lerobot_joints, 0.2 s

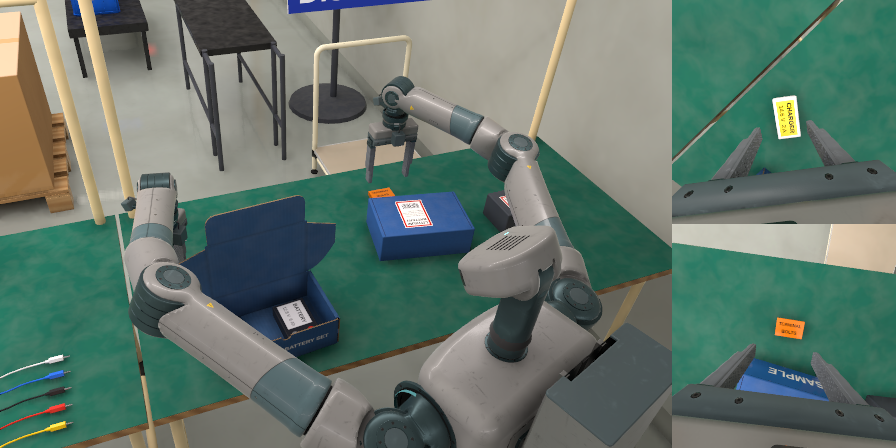R joints 104 39 -94 60 -83 99 -140, 742 -397 111, 1 1 -100, -32 -95 -1, 103. L joints 109 26 -115 59 113 -85 68, 767 266 67, 0 0 -100, 63 -78 0, 83. Torso joints 513. Base. Camera -229 625 1077, 58 -50 -64, -63 -78 4
{"right_j1.pos": 103.9, "right_j2.pos": 39.4, "right_j3.pos": -93.5, "right_j4.pos": 60.0, "right_j5.pos": -83.3, "right_j6.pos": 98.9, "right_j7.pos": -140.4, "right_grip.pos": 80, "left_j1.pos": 109.0, "left_j2.pos": 25.8, "left_j3.pos": -115.3, "left_j4.pos": 59.0, "left_j5.pos": 113.0, "left_j6.pos": -84.9, "left_j7.pos": 67.5, "left_grip.pos": 65, "t1.pos": 513.0, "forward.pos": 0.0, "left.pos": 0.0, "turn_left.pos": 0.0}

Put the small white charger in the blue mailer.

{"right_j1.pos": 99.4, "right_j2.pos": 35.7, "right_j3.pos": -94.4, "right_j4.pos": 48.9, "right_j5.pos": -85.2, "right_j6.pos": 95.5, "right_j7.pos": -147.5, "right_grip.pos": 80, "left_j1.pos": 109.0, "left_j2.pos": 25.9, "left_j3.pos": -115.3, "left_j4.pos": 59.0, "left_j5.pos": 113.0, "left_j6.pos": -84.9, "left_j7.pos": 67.5, "left_grip.pos": 65, "t1.pos": 513.0, "forward.pos": 0.0, "left.pos": 0.0, "turn_left.pos": 0.0}
